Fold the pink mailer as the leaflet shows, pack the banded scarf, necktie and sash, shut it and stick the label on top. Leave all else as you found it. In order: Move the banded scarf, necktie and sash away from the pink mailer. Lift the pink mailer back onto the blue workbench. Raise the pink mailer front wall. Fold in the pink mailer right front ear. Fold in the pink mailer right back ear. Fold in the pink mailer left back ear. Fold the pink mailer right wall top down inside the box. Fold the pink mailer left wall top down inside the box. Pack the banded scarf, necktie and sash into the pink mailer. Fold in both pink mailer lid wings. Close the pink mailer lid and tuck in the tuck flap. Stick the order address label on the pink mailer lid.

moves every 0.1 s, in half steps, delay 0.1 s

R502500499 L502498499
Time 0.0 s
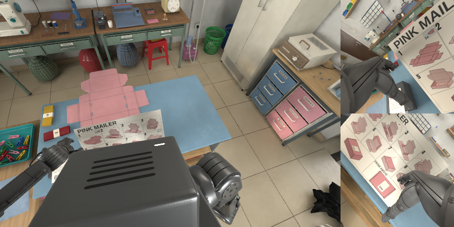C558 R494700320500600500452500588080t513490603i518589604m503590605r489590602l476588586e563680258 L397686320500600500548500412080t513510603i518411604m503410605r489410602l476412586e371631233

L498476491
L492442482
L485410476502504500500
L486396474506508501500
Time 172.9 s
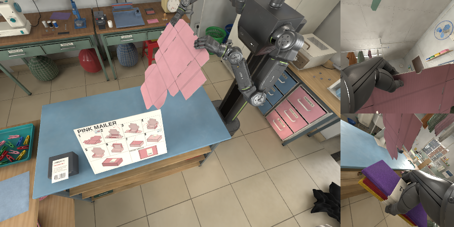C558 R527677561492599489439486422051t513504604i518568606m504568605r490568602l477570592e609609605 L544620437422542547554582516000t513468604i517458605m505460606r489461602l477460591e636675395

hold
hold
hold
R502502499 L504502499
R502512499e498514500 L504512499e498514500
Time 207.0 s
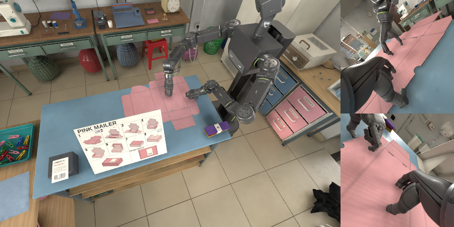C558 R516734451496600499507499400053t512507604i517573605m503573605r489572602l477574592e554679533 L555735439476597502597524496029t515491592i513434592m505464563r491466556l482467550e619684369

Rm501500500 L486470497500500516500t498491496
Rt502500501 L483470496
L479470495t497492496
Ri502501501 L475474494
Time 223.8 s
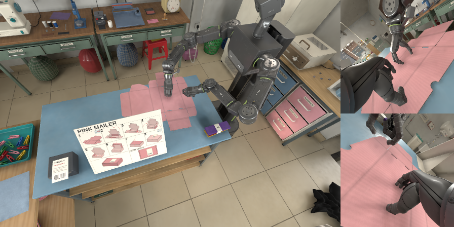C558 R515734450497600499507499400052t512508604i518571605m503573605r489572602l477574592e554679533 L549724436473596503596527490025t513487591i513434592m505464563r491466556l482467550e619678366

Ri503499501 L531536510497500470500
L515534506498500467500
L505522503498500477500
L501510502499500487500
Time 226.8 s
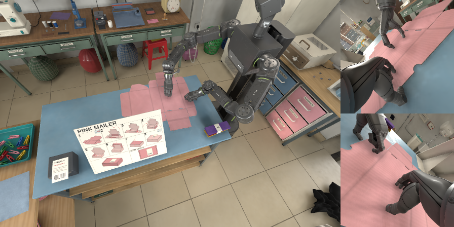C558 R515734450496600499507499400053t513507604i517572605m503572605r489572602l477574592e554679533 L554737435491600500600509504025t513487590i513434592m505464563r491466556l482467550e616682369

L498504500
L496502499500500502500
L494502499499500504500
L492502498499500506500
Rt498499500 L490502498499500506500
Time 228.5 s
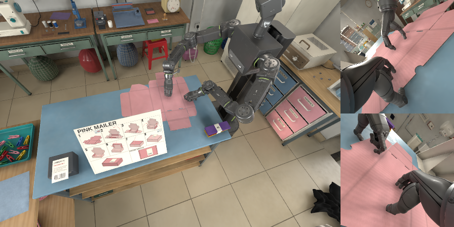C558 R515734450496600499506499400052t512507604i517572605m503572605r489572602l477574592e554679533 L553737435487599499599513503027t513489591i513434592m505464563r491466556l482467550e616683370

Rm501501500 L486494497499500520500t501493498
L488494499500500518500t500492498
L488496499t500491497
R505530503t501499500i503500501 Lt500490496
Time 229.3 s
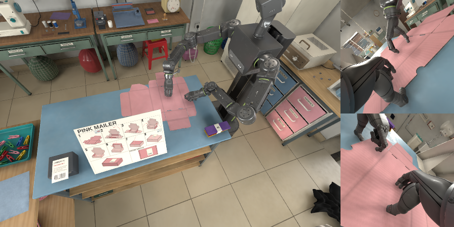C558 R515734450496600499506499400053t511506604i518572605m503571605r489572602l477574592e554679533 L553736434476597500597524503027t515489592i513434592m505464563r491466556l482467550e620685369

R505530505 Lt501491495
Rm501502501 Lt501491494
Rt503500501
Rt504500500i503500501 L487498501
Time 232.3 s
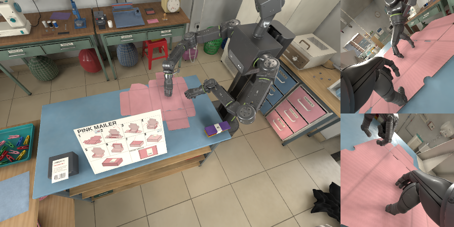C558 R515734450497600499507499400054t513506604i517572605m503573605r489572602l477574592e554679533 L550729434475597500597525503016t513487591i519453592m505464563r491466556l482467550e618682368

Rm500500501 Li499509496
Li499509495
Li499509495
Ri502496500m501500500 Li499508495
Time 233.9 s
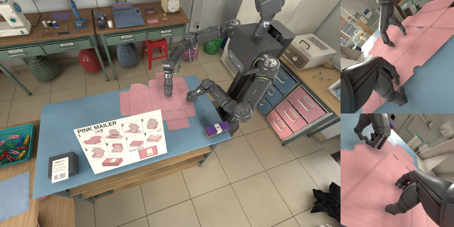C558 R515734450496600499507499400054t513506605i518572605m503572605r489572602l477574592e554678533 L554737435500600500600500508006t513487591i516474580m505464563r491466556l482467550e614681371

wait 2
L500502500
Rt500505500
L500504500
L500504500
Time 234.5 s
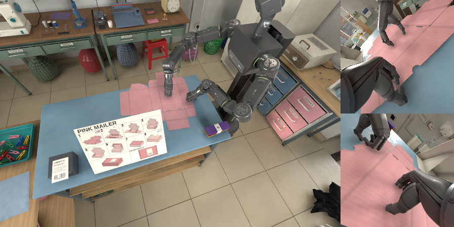C558 R515733450496600499507499400053t513507605i518572606m503572606r489572602l477574592e554679533 L554738435500600500600500508006t513487591i516474580m505464563r491466556l482467550e614682371

Rm501499500 L498506500
L498506500
hold
Ri502495500
Rm500499500
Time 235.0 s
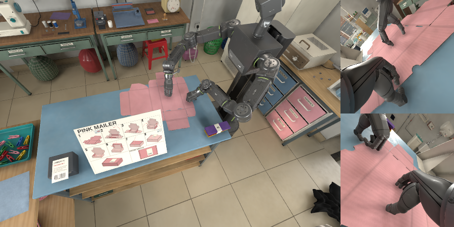C558 R515733450496600499507499400053t513507604i517572606m504572605r489572602l477574592e554679533 L554738435500600500600500508006t513487591i516474580m505464563r491466556l482467550e614682371

hold
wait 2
Ri502494500 L496504499
L492504498
L490504498
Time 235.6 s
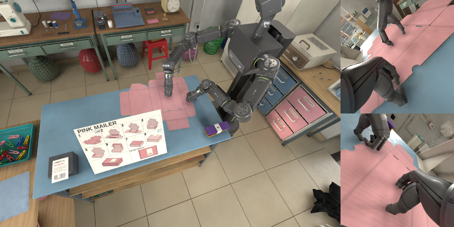C558 R515734450496600499507499400053t513507604i517572605m504572605r489572602l477574592e554679533 L554738435500600500600500508006t513487591i516474580m505464563r491466556l482467550e614682371

Rt500505500i502494501 L490504498
L490504498
Rm499500501 L490504498
L490504498
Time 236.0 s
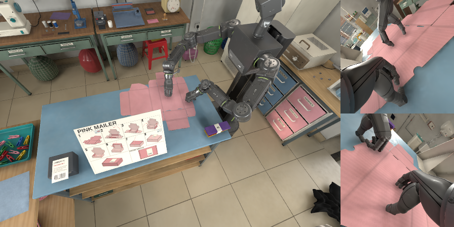C558 R515734450496600499507499400053t513507604i517572605m504572605r489572602l477574592e554679533 L552738435500600500600500508006t513488591i516474580m505464563r491466556l482467550e613682372

Lt500499500
L493504496
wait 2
Ri503494500
L492504498
L490504498
Rt501505500i503494501 L488504497
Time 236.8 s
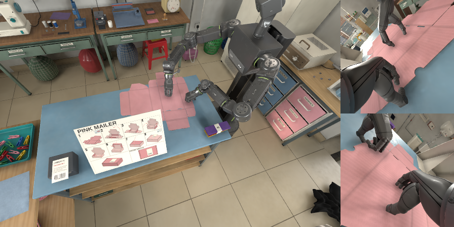C558 R516734450496600499507499400052t512507604i518572605m503572605r489572602l477574592e554679533 L551738434500600500600500508008t514489591i516474580m505464563r491466556l482467550e613682372

L488504497
hold
hold
R503530505t501503500
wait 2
R503532503t502502501m501500500
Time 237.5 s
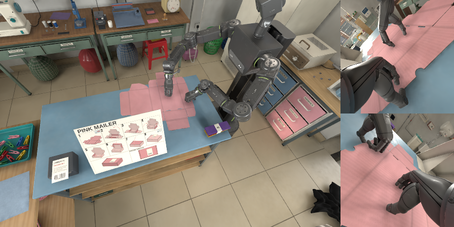C558 R516733450496600499507499400051t512508604i518572605m503572605r489572602l477574592e554679533 L551738434501600500600499508009t514490592i516474580m505464563r491466556l482467550e613682372

R503534503
R503536505m501501500
Rm500501500
R503538505t502502500i502496501
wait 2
Rt502501500
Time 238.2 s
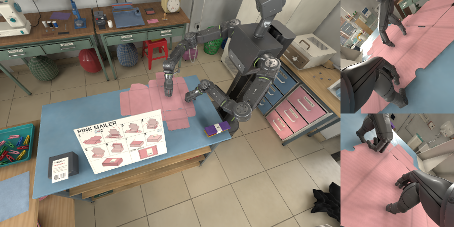C558 R516733450496600499507499400052t512507605i518571606m504572605r489572602l477574592e554679533 L551738434500600500600500508009t514490592i516474580m505464563r491466556l482467550e613682372

Ri502497500
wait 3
L488504497
Ri502498501
L488502497
Rt503501500 L488502497
Rm500499500 L488500497
Ri503499501 L486500497
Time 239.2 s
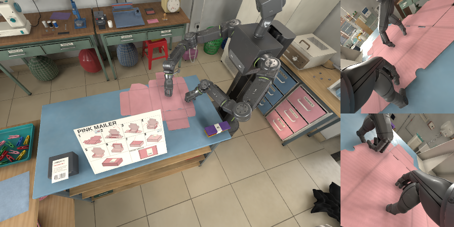C558 R516734450496600499507499400052t512507604i518571605m504572605r489572602l477574592e554679533 L551737434501600500600500508010t514491592i516474580m505464563r491466556l482467550e613681372

L488498497500500502500
L488494497499500504500
L488488497499500506500
Rm499500501 L486484497499500506500
Ri502500502 L486480497499500506500
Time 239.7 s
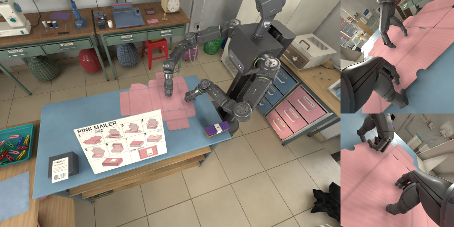C558 R516734450496600499507499400052t513507604i518571605m504572605r489572602l477574592e554679533 L550736434498600499600502507011t514492593i516474580m505464563r491466556l482467550e613681372

L486478497499500506500
Ri502500501 L484476496499500506500
R503538505 L484476496499500506500
Rm500499500 L483476496499500506500
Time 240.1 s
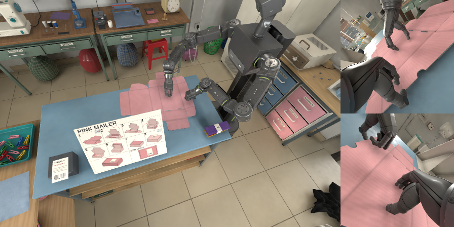C558 R516733450496600498507498400052t513507604i518571606m503572606r489572602l477574592e555679533 L550733434495600499600505507011t515493593i516474580m505464563r491466556l482467550e613680371

Rt502500501i502500501 L483476496499500506500
L482476498498500508500
L482478498
Ri503501500 L488488499501500504500
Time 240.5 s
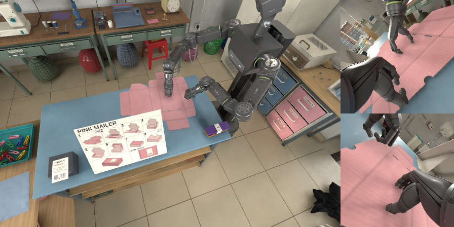C558 R516733450496600498507499400051t513507605i518571606m503572606r489572602l477574592e554679533 L548728434491600498599509507007t514489592i516474580m505464563r491466556l482467550e613679371

Rt502499500i502501500 L494494499
Ri502501500m501500499
R505536505t501499500
Ri501502500
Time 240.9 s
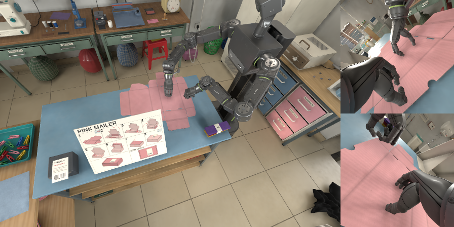C558 R515734450497600499507499400052t514507605i518571605m504572605r489572602l477574592e554679533 L547727434490599498599510507006t513487591i516474580m505464563r491466556l482467550e613679370

hold
L512506503499500504500
Rt501499500 L527514507500500510500
Rt500499500i501502501m499501501 L539522508500500516500
L541528508499498520500
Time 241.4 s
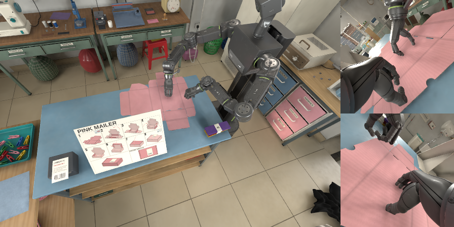C558 R516734450497600500507500400052t513507604i518571605m504572605r489572602l477574592e554678533 L549728434488599498599513507006t513487591i516474580m505464563r491466556l482467550e614680370

L530536505500498525500
Rt500498501 L516542504499500529500
L500536500498500524500
L492522500
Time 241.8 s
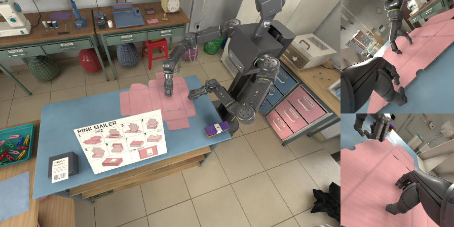C558 R516734450496600499507499400052t513507604i517571605m503572605r489572602l477574592e554679533 L554733435474596498596526508006t513487591i516474580m505464563r491466556l482467550e620686369

Ri502503501 L484510498
Rt501498500 L482504498
L486502497
Rm500502501
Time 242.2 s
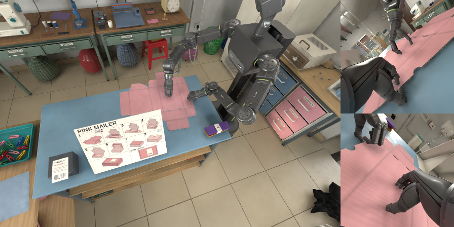C558 R516733450496600500507500400051t513507605i517571605m503571605r489572602l477574592e554678533 L552736435468595497594532507006t513487591i516474580m505464563r491466556l482467550e621688370

L494500499
Rt501497499i502504501
hold
hold
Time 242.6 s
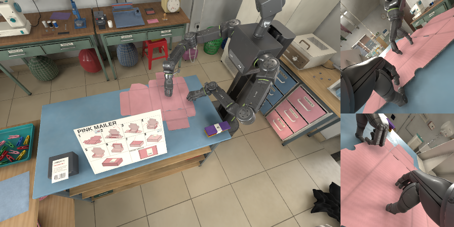C558 R516733450496600499507499400052t513507604i517572605m503572605r489572602l477574592e554679533 L552735435468595497594532507006t514488591i516474580m505464563r491466556l482467550e621688370

Rt500497500
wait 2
Rm501501500 L494500499
Ri503504500 L492492498e492490498
L490484498
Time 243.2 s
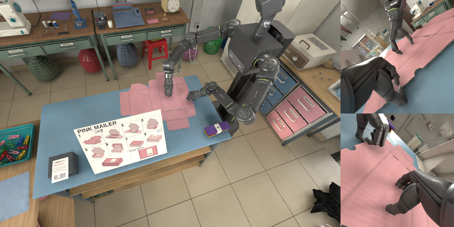C558 R516734450496600498507498400053t513506604i517572606m503572606r489572602l477574592e555679533 L551735435468595497594532507006t513488591i516474580m505464563r491466556l482467550e621688370

L490476498
L488476497
L486474497
L484474496
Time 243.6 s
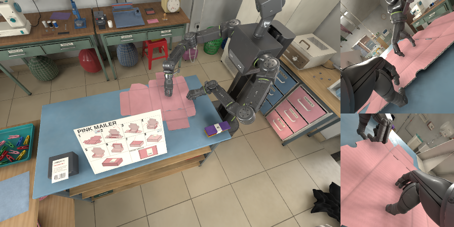C558 R516734450496600499507499400053t513506604i518572605m504573605r489572602l477574592e554679533 L551731434468595497594532507008t514489592i516474580m505464563r491466556l482467550e620686370

L480474497500500498500
Rt499498501m499500500 L478476497501500496500
L474476496502500492500
L473478493500500490500
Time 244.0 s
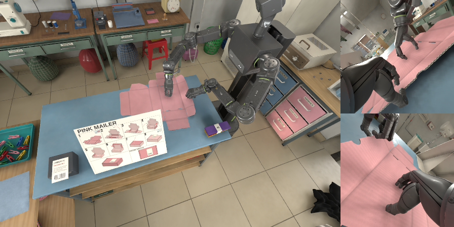C558 R516734450496600499507499400053t513506605i518572605m504572605r489572602l477574592e554679533 L549727434469595497595531508009t514490592i516474580m505464563r491466556l482467550e618684369

L470480495500500490500
L468482494500500490500
L467486494501500488500
L467488494501500488500e476476504
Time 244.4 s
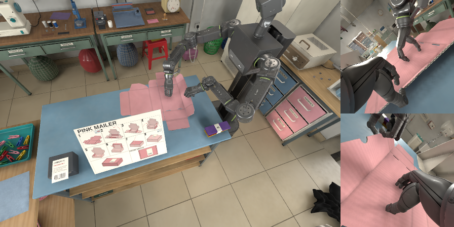C558 R516733450496600499507500400053t513507605i517572605m503572605r489572602l477574592e554679533 L545723433475597498596525508009t514490592i516474580m505464563r491466556l482467550e615681369

L472492495
hold
Rt499498499
hold
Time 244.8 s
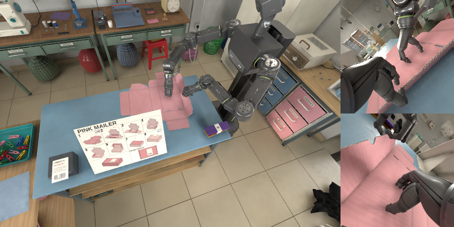C558 R516733450496600499507500400053t513507605i517572605m503572605r489572602l477574592e554679533 L542721433479598498598521508008t514489591i516474580m505464563r491466556l482467550e612677370

Rm501500500
Lt500493500i501494504
Lt501488498i499473511
Lt500494499i498465511
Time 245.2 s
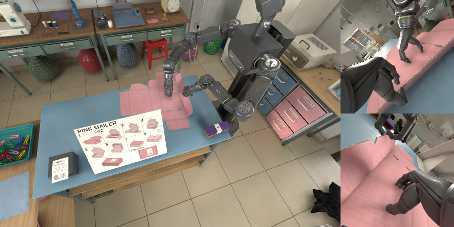C558 R516734450496600499507499400053t513507604i517572605m504573605r489572602l477574592e554679533 L542721433479598498598521508007t513486591i517470582m505464563r491466556l482467550e612677370

R501536502i504504500 L506504501500510502500t500499499i497473506
Rm500499501 L519500505499522504500t500503501i497484501
R503538503 L531506508500524510500t500503501i498493500
Rt498498501i503504501m499499501 L537518507500520515500t500502500
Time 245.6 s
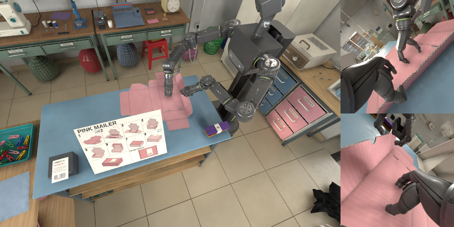C558 R515734450497600499507499400053t513506604i518572605m504572605r489572602l477574592e554679533 L544721434477597499597523501022t514485591i514437591m505464563r491466556l482467550e614677369

Rt498499501 L537534507501512519500
L535544507501506521500t500501499
Rt498499500m499500501 L520548503502502517500
Ri503505501 L500548500501500513500t499501500
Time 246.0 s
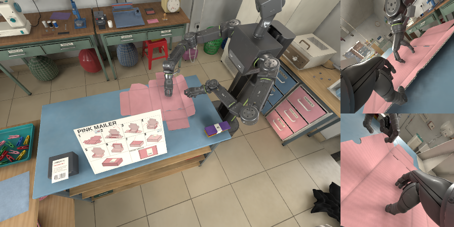C558 R516734450496600499507499400053t513506605i518571605m504572605r489572602l477574592e554679533 L550726435467594501594533494024t514486590i513435592m505464563r491466556l482467550e621681366

R503538505t498500500m498500501 L475528494501500504500e496508507
L459502490499500496500e478486505
R503538505t497500500 L450478485500498485500e462464503
Ri503505500 L447468483500496477500
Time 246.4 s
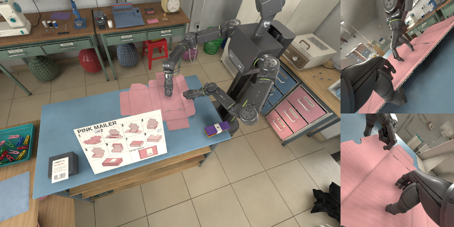C558 R516733450496600499507499400053t513506605i518571606m503572606r489572602l477574592e554679533 L547730434465594502593535494025t513487591i513435592m505464563r491466556l482467550e622684367

Rm499501500 L442468484499496471500
Ri503506500 L440472483498496467500
L436482484498496467500
L432492483500498467500t499498499
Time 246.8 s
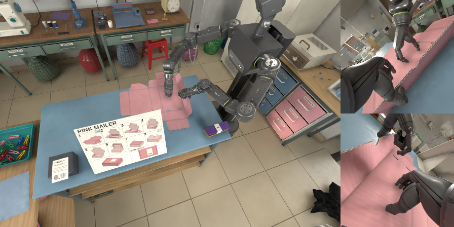C558 R516734450496600499507499400053t513507605i517572605m503572605r489572602l477574592e554679533 L538725431481598500598519496027t515489591i513435592m505464563r491466556l482467550e614677368

Rm500500501 L432504485500498467500t498497499
Ri503505500m501500500 L434514485500500467500
L437524488500500467500t497496498
L441532487500500469500e449490549
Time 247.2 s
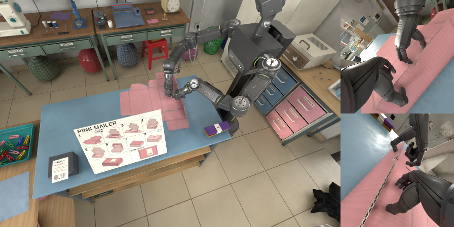C558 R516734450496600499507499400053t513507605i518572605m503572605r489572602l477574592e554679533 L528726429500600500600500497027t515489591i513435592m505464563r491466556l482467550e605672374

L459530492500500477500e462490538
L477518494499500487500t498497498e478496523
Le492498508
Lt498495498
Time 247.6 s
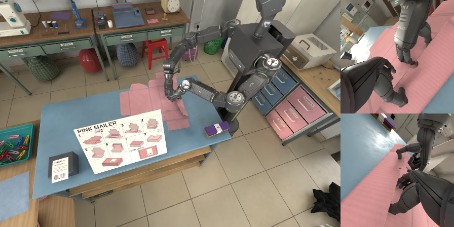C558 R516734450496600499507500400053t512507605i517572605m503573605r489572602l477574592e554679533 L524729428513599499599487497027t514489591i513435592m505464563r491466556l482467550e598670380

Lt498494498
hold
Rm501499501 Lt499494497
Ri504504501 Lt499493497
L486512497
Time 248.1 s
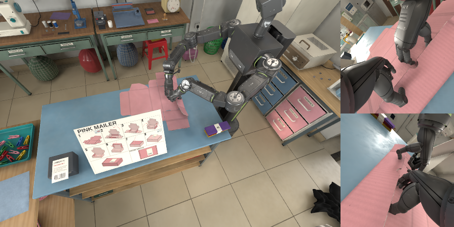C558 R516734450496600499506500400053t512507605i517572605m503572605r489572602l477574592e554679533 L524729428513599499599487497027t514489591i513435592m505464563r491466556l482467550e598670381

L484516496t498493497
L483518496
L481520495t499493496
hold
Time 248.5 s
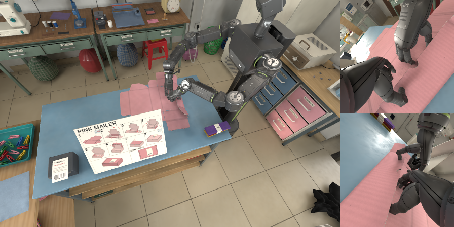C558 R516733450496600499506499400053t512507605i517572606m503572606r489572602l477574592e554679533 L523729428513599499599487497026t515488591i513435592m505464563r491466556l482467550e598670381

R501540502
Lt499492496
Rt499498499 Lt500492496
hold
Rm501499500 Lt500492495
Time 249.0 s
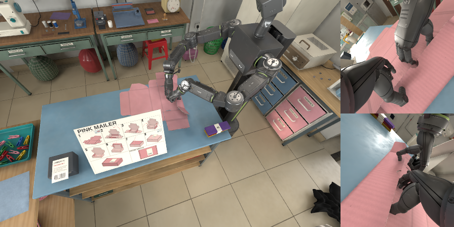C558 R516733450496600499506499400053t512507604i517572606m503572606r489572602l477574592e555679533 L523730428513599499599487497026t515488591i513435592m505464563r491466556l482467550e597670382

Rt499498500
Ri505504500
Rm500499500 L496504501501500504500t500493496
L507490504500500510500
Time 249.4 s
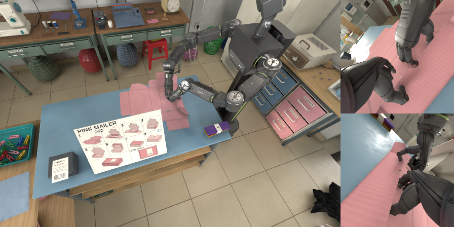C558 R516734450496600498506498400053t512507604i517572605m504572605r489572602l477574592e555679533 L523730428513599499599487497024t517486589i513435592m505464563r491466556l482467550e597670381

Rt500498501i505503500 L523480506500500518500
Rt499499501 L537472507500500525500t499498498
L548474508501500527500t499501500
R505538505 L553482509501500529500t499503501
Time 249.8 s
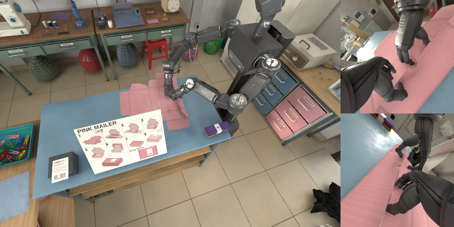C558 R515734450496600499507499400053t514506604i519572605m504571605r489572602l477574592e554679533 L527726429502600499600498497018t517480587i513435592m505464563r491466556l482467550e601670377

R505536505i503504501 L547492510502500525500t499504502
Rm499500500 L535498507501500519500t499504501
Rt497499500 L525502506501500513500t499504501
Rm499501501 L521504505501500511500t500503501
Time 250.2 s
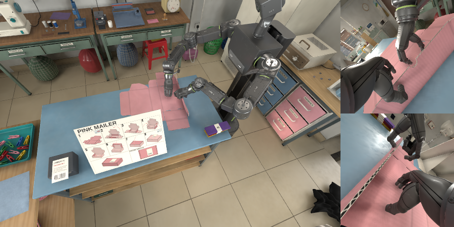C558 R515734450496600499507500400053t514506605i518572605m504571605r489572602l477574592e554679533 L534723430488599500599512497022t516484589i513435592m505464563r491466556l482467550e609672371

Rt497499500m499501501 L521504505500502510500t500503501
Ri502504501 L520506503500502510500e517504490
L514506501t498501501
Rt497499500
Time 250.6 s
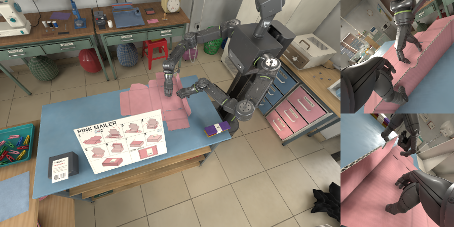C558 R516734450497600499507499400052t513506605i518572605m503571605r489572602l477574592e554679533 L538724431481598500598519496025t515487590i513435592m505464563r491466556l482467550e612674369

Rt497499500 L500502500502500500500
Rm500502500
hold
hold
Rm501501500
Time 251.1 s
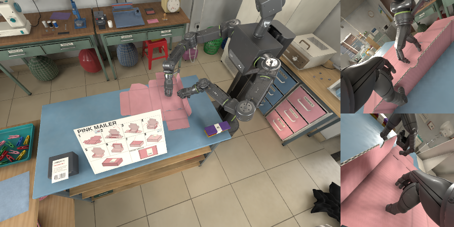C558 R516734450497600499507499400053t513507605i518572605m503572605r489572602l477574592e554679533 L538724431481598500598519496025t513487591i513435592m505464563r491466556l482467550e613674369

Rt496499500
L496502499
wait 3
L502502500500496502500i501505500
L508504502499492504500
Ri502504500 L512504503499488504500i501505500
